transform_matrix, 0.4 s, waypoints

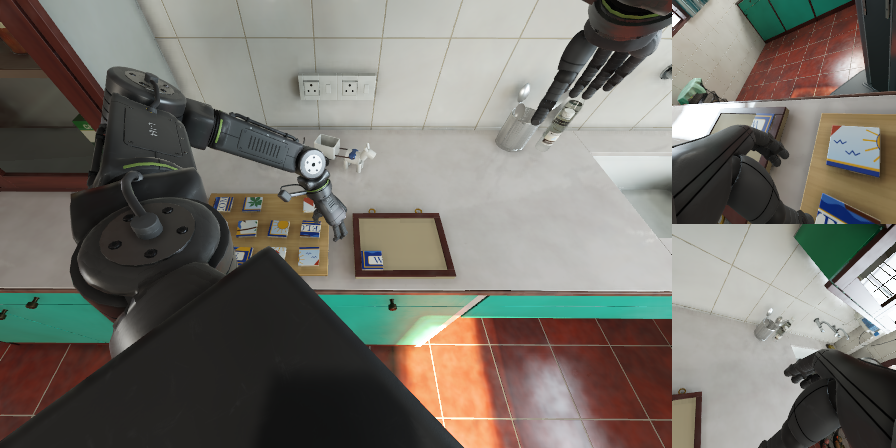R 529 93 467, 0 0 -100, 100 0 0, 81, tips 13 -10 103, 18 89 104, 3 90 105, -11 90 102, -24 88 86. L 364 360 61, -3 18 -98, -13 97 19, 59, tips 13 -3 105, 20 -76 105, 5 -75 105, -8 -34 55, -18 -33 50. Base. Head 46 55. Camera 104 54 658, 40 41 -82, 72 -70 0
right matrix: 0.001 1.000 -0.002 0.529 1.000 -0.001 -0.001 0.093 -0.001 -0.002 -1.000 0.467; gripper: 0.081; thumb: 0.013 -0.010 0.103; index: 0.018 0.089 0.104; middle: 0.003 0.090 0.105; ring: -0.011 0.090 0.102; little: -0.024 0.088 0.086
left matrix: -0.991 -0.128 -0.029 0.364 -0.131 0.974 0.184 0.360 0.005 0.186 -0.983 0.061; gripper: 0.059; thumb: 0.013 -0.003 0.105; index: 0.020 -0.076 0.105; middle: 0.005 -0.075 0.105; ring: -0.008 -0.034 0.055; little: -0.018 -0.033 0.050
base: 0.000 0.000 0.000
head: 0.802 0.960

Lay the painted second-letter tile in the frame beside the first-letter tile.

right matrix: 0.001 1.000 -0.001 0.529 1.000 -0.001 -0.001 0.093 -0.001 -0.001 -1.000 0.467
left matrix: -0.831 0.555 0.023 0.353 0.556 0.830 0.043 0.401 0.005 0.048 -0.999 0.051; thumb: 0.013 -0.004 0.105; index: 0.020 -0.075 0.105; middle: 0.006 -0.076 0.105; little: -0.017 -0.033 0.050
